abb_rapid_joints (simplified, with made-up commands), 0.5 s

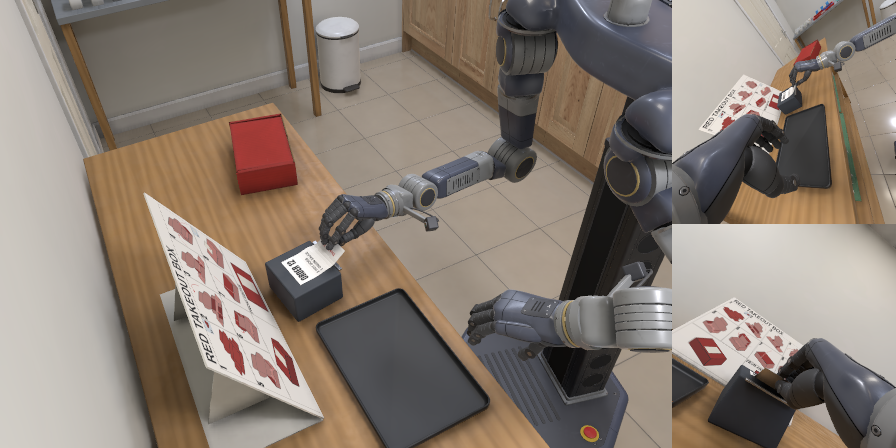R joints -81 -2 59 97 12 2 -10, 549 -16 100, 81 32 -50, 46 18 87, 0, tips 15 42 122, 21 50 125, 2 51 125, -12 47 120, -27 49 109. L joints 100 59 -60 108 105 -93 -45, 352 347 192, 14 -16 -98, -62 75 -21, 50, tips 15 -15 125, 21 -79 125, 4 -79 125, -12 -80 122, -27 -82 109. Torso joints 586. Base. Camera 664 813 916, -11 -73 -67, -98 21 -6
T_ROB_R: MoveAbsJ [-81.1,-2.5,59.3,96.7,12.2,1.8,-10.1], v10, fine, tool0;
T_ROB_R: g_MoveTo 0.0;
T_ROB_R: Set_thumb [15.2,41.8,122.2];
T_ROB_R: Set_index [21.0,50.2,125.4];
T_ROB_R: Set_middle [2.2,50.9,124.6];
T_ROB_R: Set_ring [-12.3,47.2,119.9];
T_ROB_R: Set_little [-27.3,49.3,109.4];
T_ROB_L: MoveAbsJ [99.6,59.2,-59.9,107.5,104.8,-92.6,-45.1], v10, fine, tool0;
T_ROB_L: g_MoveTo 49.5;
T_ROB_L: Set_thumb [14.8,-14.7,124.7];
T_ROB_L: Set_index [21.2,-79.1,125.4];
T_ROB_L: Set_middle [4.0,-79.4,125.3];
T_ROB_L: Set_ring [-12.4,-80.3,121.8];
T_ROB_L: Set_little [-27.3,-82.1,109.5];
Set_torso [585.8];
Set_base [0.0,0.0,0.0];

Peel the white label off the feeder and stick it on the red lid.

T_ROB_R: MoveAbsJ [-86.6,4.1,69.8,100.6,45.1,-7.4,-48.1], v100, fine, tool0;
T_ROB_R: Set_thumb [20.2,74.8,103.2];
T_ROB_R: Set_index [18.5,26.5,112.7];
T_ROB_R: Set_middle [4.8,39.3,118.0];
T_ROB_R: Set_ring [-11.3,45.2,119.0];
T_ROB_R: Set_little [-27.3,49.2,109.4];
T_ROB_L: MoveAbsJ [99.6,59.2,-59.9,107.5,104.8,-92.6,-45.2], v10, fine, tool0;
T_ROB_L: g_MoveTo 49.2;
T_ROB_L: Set_thumb [14.9,-14.6,124.7];
T_ROB_L: Set_index [21.2,-78.9,125.4];
T_ROB_L: Set_middle [4.1,-79.1,125.4];
T_ROB_L: Set_ring [-12.4,-80.6,121.7];
T_ROB_L: Set_little [-27.4,-82.6,109.4];
Set_base [0.0,-0.2,0.0];
